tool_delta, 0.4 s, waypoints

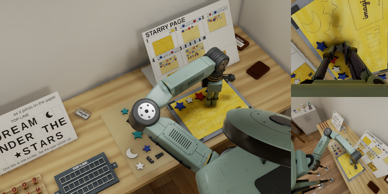R 217 1267 925, 0 100 0, 8 0 -100, 26. Base. Camera 2147, -4 80 60, 100 5 0

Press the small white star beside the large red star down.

R500500496500500500507
